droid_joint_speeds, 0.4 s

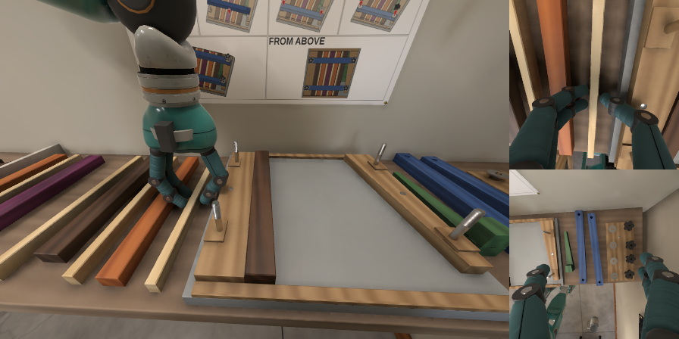R joints 73 94 -42 114 -82 90 -54, 435 -354 254, 25 3 -97, 10 -99 0, 126, tips 0 -75 146, 12 74 147, -12 74 147. L joints 90 55 -90 116 -97 74 -4, 389 142 22, 0 4 -100, 10 -99 -4, 17, tips 0 17 145, 12 -16 147, -12 -16 146. Torso joints 477. Base. Head 9 33. Camera 196 13 210, 83 13 -55, 15 -99 0

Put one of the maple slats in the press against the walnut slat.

[0.00, 0.00, 0.00, 0.00, 0.00, 0.00, 0.00, 0.00, 0.000, 0.000, 0.000, 0.000, 0.000, 0.000, 0.000, 0.000, 0.000, 0.00, 0.00, 0.00, 0.00, 0.00, 0.00, 0.00, 0.94, 0.000, -0.013, 0.000, 0.000, 0.013, 0.001, 0.000, 0.011, 0.000, 0.000, 0.000, 0.000, 0.000, 0.00, 0.00]
